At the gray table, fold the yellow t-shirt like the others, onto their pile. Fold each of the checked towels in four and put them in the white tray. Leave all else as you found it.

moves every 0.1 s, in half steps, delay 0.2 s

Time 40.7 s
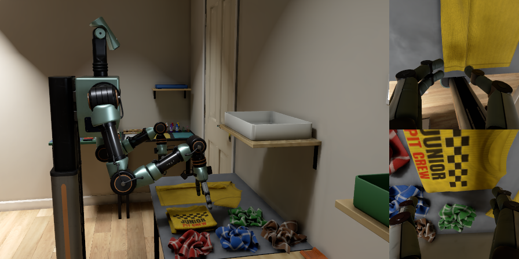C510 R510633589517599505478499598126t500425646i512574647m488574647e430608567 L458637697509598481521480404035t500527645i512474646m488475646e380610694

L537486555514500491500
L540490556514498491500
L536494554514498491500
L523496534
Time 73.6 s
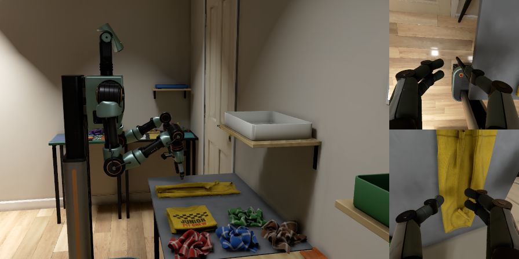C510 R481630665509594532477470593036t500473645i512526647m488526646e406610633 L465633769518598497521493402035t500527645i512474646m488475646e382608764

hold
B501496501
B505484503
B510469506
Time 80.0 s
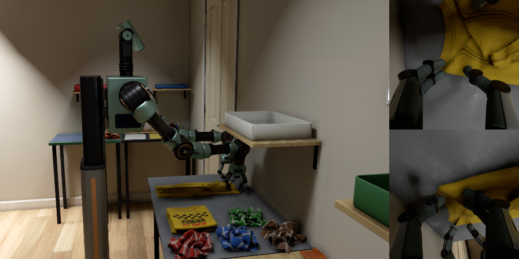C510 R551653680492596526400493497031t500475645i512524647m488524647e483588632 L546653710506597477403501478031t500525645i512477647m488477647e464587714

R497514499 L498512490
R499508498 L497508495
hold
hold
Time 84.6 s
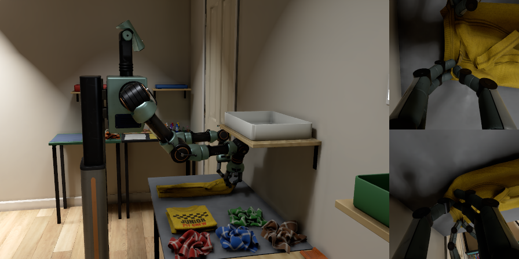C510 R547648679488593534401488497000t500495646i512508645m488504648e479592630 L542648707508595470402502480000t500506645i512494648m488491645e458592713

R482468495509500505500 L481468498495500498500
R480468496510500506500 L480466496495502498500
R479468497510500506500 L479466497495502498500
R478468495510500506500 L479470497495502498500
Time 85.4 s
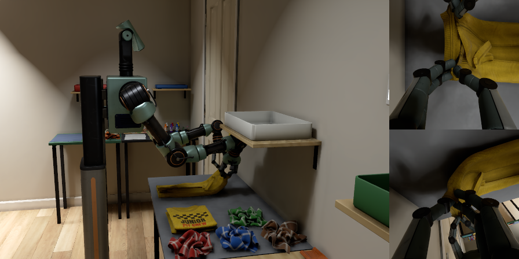C510 R539635678482587545402481496000t500495646i512508645m488504648e475596627 L534635706510592463402502481000t500506645i512494648m488491645e452597712

hold
hold
hold
hold
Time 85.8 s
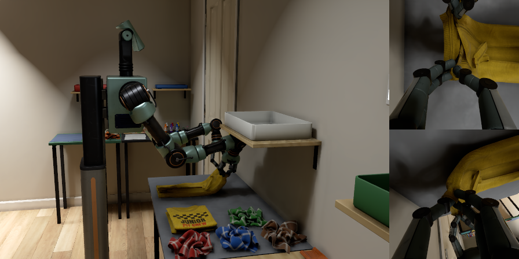C510 R538634678480586547402480495000t500495646i512508645m488504648e475596626 L533634706510592462402502481000t500506645i512494648m488491645e451597712

hold
B498500500
B490501500
B477502500
B463504500
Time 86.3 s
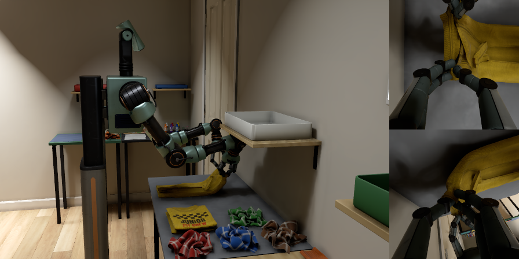C510 R538634678480586547402480495000t500495646i512508645m488504648e475596626 L533634706509592462402502481000t500506645i512494648m488491645e451597712

B452505500
R490494498499500498500 B442506500
B437507500
B435507500
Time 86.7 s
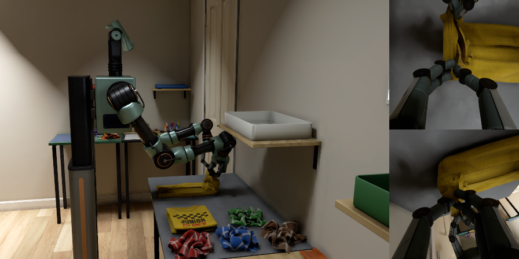C510 R522634675480586547402480495000t500495646i512508645m488504648e461597624 L517634703510592462402502481000t500506645i512494648m488491645e437597709

B438506500
R503500501 B441506500
B448505500
B459504500
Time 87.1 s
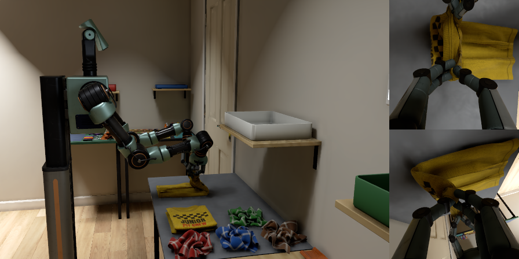C510 R495634671481586547402481495000t500495646i512508645m488504648e435596620 L490634699510592462402502481000t500506645i512494648m488491645e412597706

B471503500
B485502500
hold
hold
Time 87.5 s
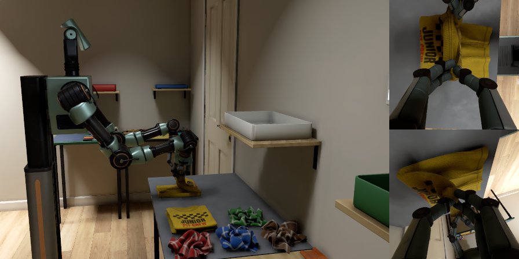C510 R479634669481586547402481495000t500495646i512508645m488504648e417596617 L474634697510592462402503481000t500506645i512494648m488491645e394597703

hold
hold
hold
hold
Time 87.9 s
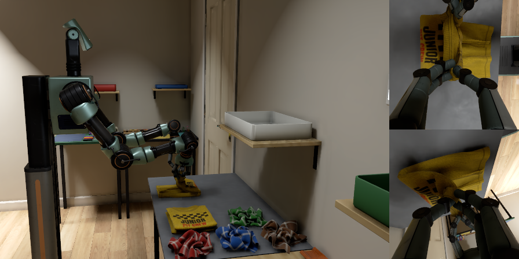C510 R481634669480586547402480495000t500495646i512508645m488504648e417596617 L475634697509592462402502481000t500506645i512494648m488491645e393597703

hold
hold
hold
hold
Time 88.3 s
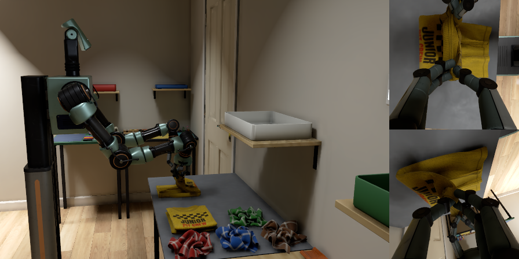C510 R479634669481586547402480495000t500495646i512508645m488504648e416596617 L474634697510592462402502481000t500506645i512494648m488491645e392597703

R486502498503500501500 L484502499497500499500
R473508495506502504500 L472508498493500499500
R467514496511502504500 L467514496492498497500
R469514495512502503500 L470514497492498497500
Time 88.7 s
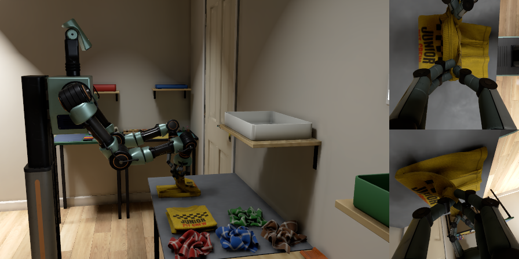C510 R478635669480586548402480495000t500495646i512508645m488504648e416597617 L473635697510591460402502481000t500506645i512494648m488491645e392597703

R473516495512502503500 L470516497495498498500
R473520495512502501500 L472518498495500498500
R473520495513502498500 L474520497496500495500
R475522494512502497500 L474522497497498495500
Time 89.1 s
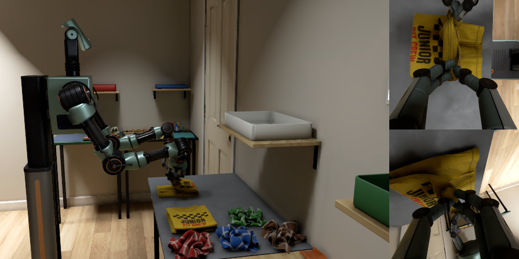C510 R472638668479581555403478495000t500495646i512508645m488504648e410601613 L467638696512589456402503479000t500506645i512494648m488491645e385601703

R478522495508502494500 L476524496499498494500
R479524497507504492500 L479524497500498491500
R481526498506504490500 L481524498502498490500
R480528496506502490500 L481528498502498490500
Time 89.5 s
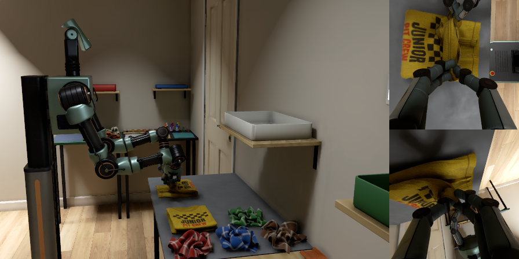C510 R468643667482577561402482495000t500495646i512508645m488504648e403604610 L462643695516588455403507479000t500506645i512494648m488491645e378605703

R483528497506502488500 L485528496502498490500
R486528498506502488500 L486528498503498492500
R493516499 L490516498502498495500
R497504499 L496504500501500497500
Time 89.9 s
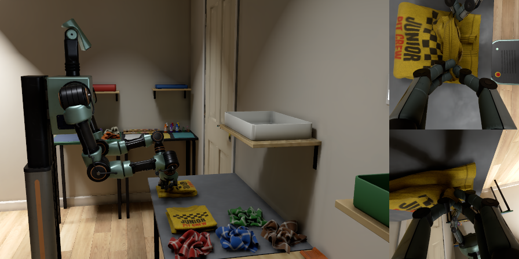C510 R464649667490576565401489497000t500495646i512508645m488504648e395607608 L459649695523587456404513477000t500506645i512494648m488491645e370607701

hold
L500498500
R497498499
hold
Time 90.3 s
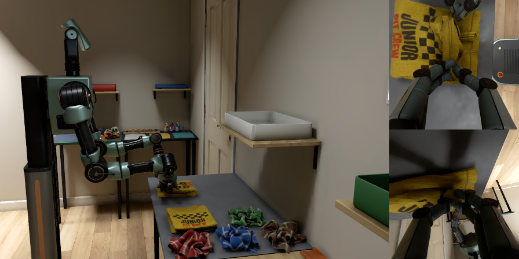C510 R464651667491575565400491497000t500495646i512508645m488504648e393607607 L459651695524587457404515477000t500506645i512494648m488491645e368608700

hold
R497496499
hold
hold
hold
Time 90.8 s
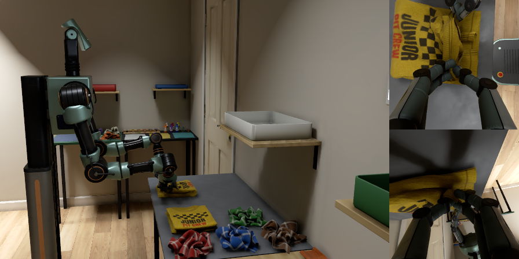C510 R464650667491575565400491497000t500495646i512508645m488504648e392607607 L459650695524587457404515477000t500506645i512494648m488491645e368608700

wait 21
L497498499
R493498499t500520488i500488494m500483490 L495498498t500482489i500517490m500510495
R488498499t500501495i500502498m500500496 L489498496497500499500t500499496i500500496m500498499
R488496497t500482500i500516501m500517499 L488496497t500518500i500483499m500485502
R488494497t500478501i500520502m500523500 L488494497t500523501i500480500m500482502
R488494497t500477502i500518503m500523501 L488494497t500522502i500479501m500484502
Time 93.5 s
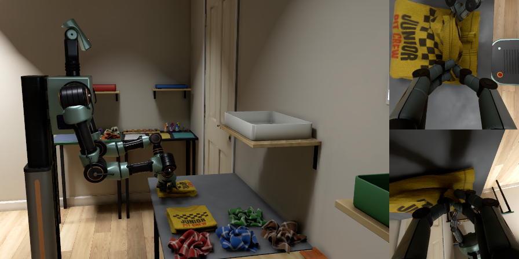C510 R463650667491575565400491497000t500495645i512508645m488504647e391608607 L458650694524587456404515477000t500506644i512494647m488490644e367608700

R488496497t500488500i500509501m500513500 L488496497t500510501i500489501m500492501
R489496496t500496500m500505500 L488496497499500498500i500496500
R489494496 L489494496
R489494496 L490494498
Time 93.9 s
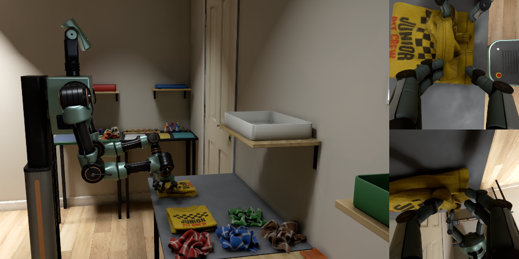C510 R461650666491575565400491497039t500471646i512527647m488527647e389608607 L456650694524586456404515477039t500529645i512473647m488472646e365608700

R488494494 L488494497
R488492494 L488494499
R488492494 L488492499
R491492495 L488492499
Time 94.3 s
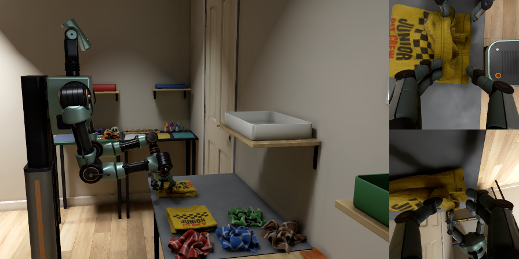C510 R459649665491575565400491497040t500471646i512528647m488528647e387608607 L453649694525586455404516477040t500529645i512472647m488472647e363609699

R491494495 L488494499498500501500
L493496499
hold
hold
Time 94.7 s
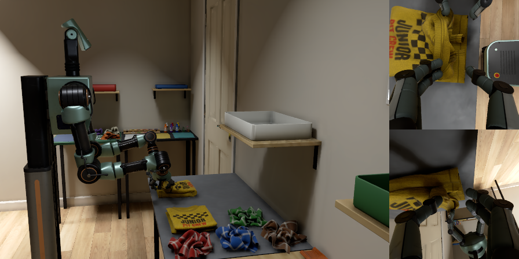C510 R457648664491575565400491497040t500471646i512528647m488528647e385609606 L451648694525586455404516477040t500529645i512472647m488472647e361609699

hold
hold
hold
R500498500
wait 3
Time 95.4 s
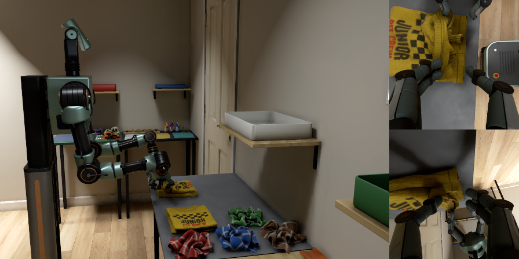C510 R457648664491575565400491497040t500471646i512528647m488528647e385609606 L451648694525586455404515477040t500529645i512472647m488472647e361609699

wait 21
R492500497503500501500 L493500499
R487502495504500500500 L486502498
R482504495504500500500 L482502495
R482504495503500501500 L482502495
R483502497 L482502495
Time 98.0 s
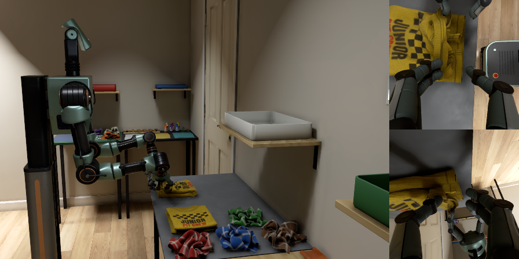C510 R455648664491574567400491496040t500471646i512528647m488528647e384609605 L450648693525586455404515477040t500529645i512472647m488472647e360609699

R483500497503500501500 L483502497
R483500497 L483500497
R482500495 L483498497
R482498495503500501500 L482498495
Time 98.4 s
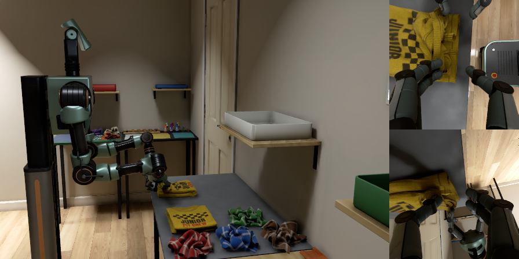C510 R452649663490573568401490496040t500471646i512528647m488528647e381609604 L446649693525586455404516477040t500529645i512472647m488472647e356609697

R482498495 L483498497
R485498496 L483498497
R485498496 L483498497
R490496498 L488498499
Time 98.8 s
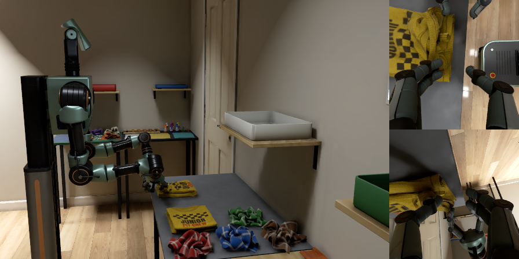C510 R449649662490572569401490496040t500471646i512528647m488528647e378609603 L443649692525586455404516477040t500529645i512472647m488472647e353609696

R493498499
hold
L499498498
hold
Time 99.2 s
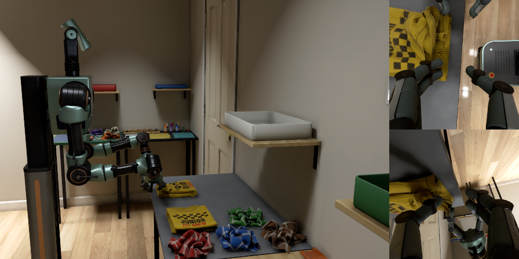C510 R447649662490572569401490496040t500471646i512528647m488528647e376609603 L441649692525586455404516477040t500529645i512472647m488472647e351610696

hold
hold
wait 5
R489480492503500501500t500497500i500503500m500503500 L486482502t500503500i500497500m500497500
R484462485 L477462507
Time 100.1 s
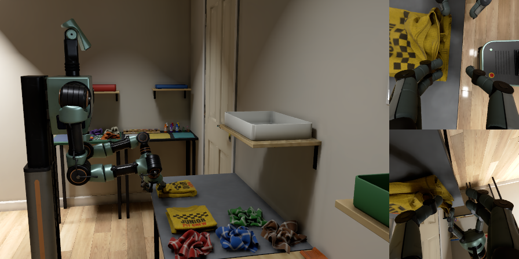C510 R447649662490572569401490496040t500471646i512528647m488528647e376609603 L441648692525586455404515477040t500529645i512472647m488472647e351610696

R499448483499500503500 L491448513499502503500
R524446484495498503500m500501500 L518446518
R548454488489498501500 L541452521498502505500
R558466492485498501500 L554466521501502506500
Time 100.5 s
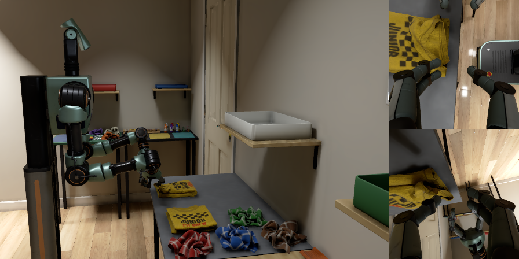C510 R446641660489572569401489496045t500468646i512531647m488531647e375610602 L439641694524586454404515478045t500532645i512470647m488469647e351610697

R564480499483498501500 L561480517503502507500
R567490506482498500500 L566490513508502507500
R568496512483498497500 L569496510508502507500
R569496514483498497500 L569498510510500506500
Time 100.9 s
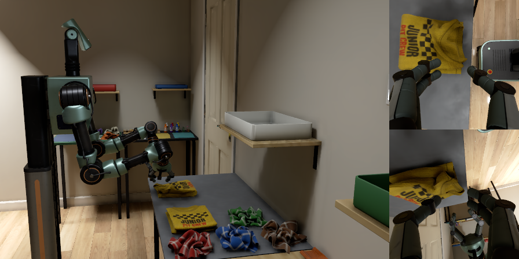C510 R459635658487578561401487496046t500468646i512531647m488531647e389609604 L451635698519587455403510479046t500532645i512469647m488469647e365608703

R569498516483500497500 L570498511511500508500
R568498517483500497500 L568496508511500508500
R568496517482498495500 L571494506511500508500
R566498518482498495500 L569498505510500506500
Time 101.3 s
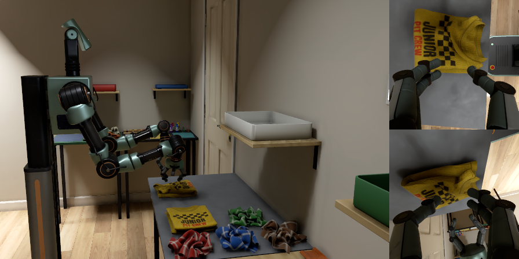C510 R474635661488585551401488496046t500468646i512531647m488531647e404604610 L466635700513591461402506480046t500532645i512469647m488469647e381603704

R562506519480498496500 L567506506510502506500
R559516521479500499500 L564518505510502506500
R553530524479500499500 L562530504510500506500
R546536522482500500500 L551538500509500505500
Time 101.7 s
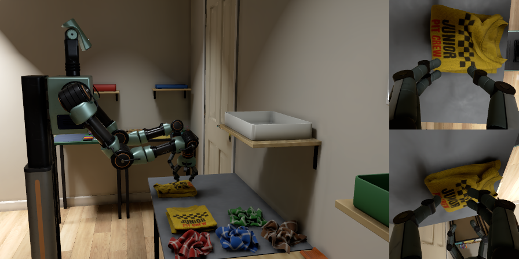C510 R488637664489592538401489496046t500468646i512531647m488531647e418596616 L480636701507594468402501481046t500532645i512469647m488469647e397594705

R527526514488500499500 L529526500506500504500
hold
hold
hold
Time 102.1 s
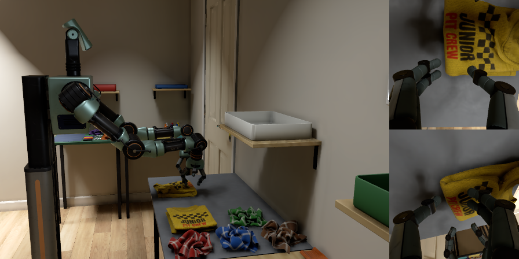C510 R496643668488595528401488497046t500468646i512531647m488531647e429585621 L490643702503596472402498482046t500532645i512469647m488469647e408584707

hold
hold
R505506506497496499500 L504506500503500501500
R508512512495492498500 L508514503505498502500
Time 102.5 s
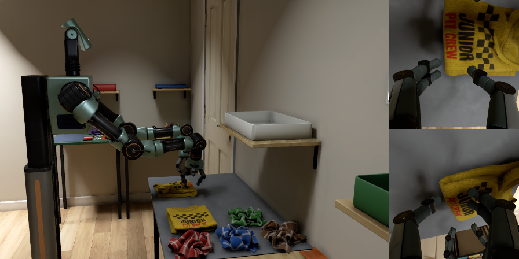C510 R496643668489595528401489497046t500468646i512531647m488531647e428586621 L489642701504596472402498482046t500532645i512469647m488469647e408584707

R507516514494492496500 L510518502506498504500
R506518513494492496500 L507520501
R505520511495494498500 L506520499504500503500
R503520507496496497500 L504522500
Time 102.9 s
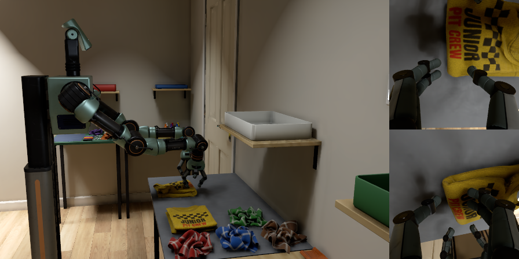C510 R497646670489596524401490493046t500468646i512531647m488531647e431582623 L491646702502597476402497481046t500532645i512469647m488469647e410581707

R501522506 L504522500
R500522504 L500524500
R499522503500500500500 L499522498
R498522501 L498520496
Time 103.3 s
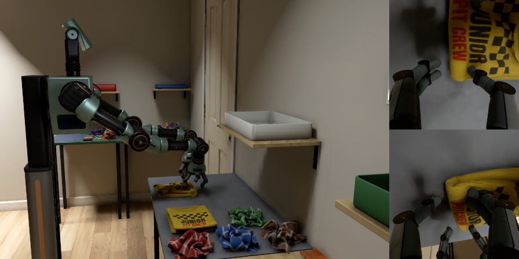C510 R499651672489597522401491491046t500468646i512531647m488531647e434577624 L493651702501597477402496481046t500532645i512469647m488469647e414576708

R497512499 L496510497
hold
hold
hold
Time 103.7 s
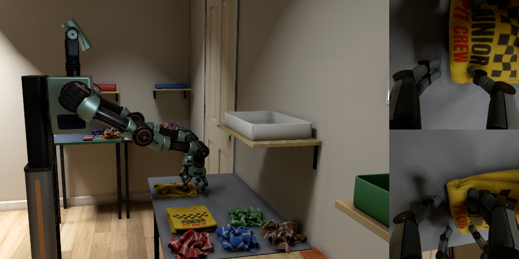C510 R499655673489597522401491491046t500468646i512531647m488531647e438572625 L493655702501597477402496481046t500532645i512469647m488469647e418570710

hold
R495498498 L496498500
R495500498 L496500500
L495500498
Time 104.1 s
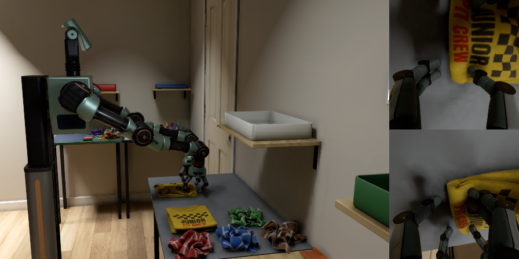C510 R499655672489597522401491491046t500468646i512531647m488531647e438572625 L493655702501597477402496481046t500532645i512469647m488469647e418571710

R495500498i500499499 L494502496t500499500
L494502496
R495500498
L493500499
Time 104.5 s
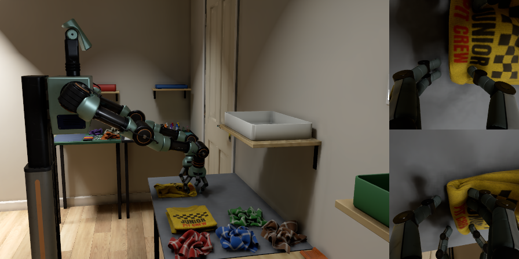C510 R499656673489597522401491491046t500468646i512531646m488531647e439571625 L493656701501597477402496480046t500532645i512469647m488469647e419568710

hold
R495500498i500499501 L493500499500498500500
hold
hold
